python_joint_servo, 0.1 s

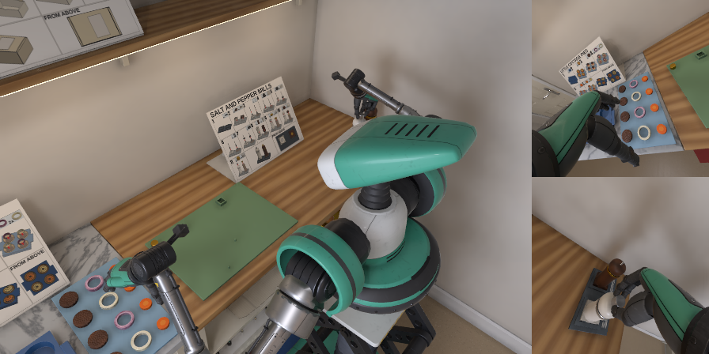R joints 62 80 -42 87 45 -107 88, 436 -615 188, 0 0 -100, -9 -100 0, 17, tips 15 31 124, 24 62 125, 6 65 125, -10 43 56, -22 42 51. L joints -4 55 55 126 63 -107 16, 342 480 239, 0 0 -100, -96 -26 0, 96, tips 15 12 123, 21 -106 124, 4 -106 125, -13 -107 122, -28 -104 102. Torso joints 267. Base. Camera -231 654 1037, 52 -55 -65, -73 -69 0
right.servo_j([1.083, 1.390, -0.731, 1.523, 0.786, -1.871, 1.540])
right.gripper.move(0.017)
right.move_thumb(0.015, 0.031, 0.124)
right.move_index(0.024, 0.062, 0.125)
right.move_middle(0.006, 0.065, 0.125)
right.move_ring(-0.010, 0.043, 0.056)
right.move_little(-0.022, 0.042, 0.051)
left.servo_j([-0.069, 0.957, 0.965, 2.206, 1.102, -1.876, 0.278])
left.gripper.move(0.096)
left.move_thumb(0.015, 0.012, 0.123)
left.move_index(0.021, -0.106, 0.124)
left.move_middle(0.004, -0.106, 0.125)
left.move_ring(-0.013, -0.107, 0.122)
left.move_little(-0.028, -0.104, 0.102)
torso.move(0.267)
base.move(0.000, 0.000, 0.000)

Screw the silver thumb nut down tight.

right.servo_j([1.083, 1.391, -0.731, 1.523, 0.787, -1.872, 1.539])
right.gripper.move(0.003)
right.move_thumb(0.015, 0.033, 0.124)
right.move_index(0.023, 0.060, 0.124)
right.move_middle(0.006, 0.063, 0.125)
right.move_ring(-0.011, 0.043, 0.056)
left.servo_j([-0.069, 0.956, 0.966, 2.207, 1.102, -1.876, 0.278])
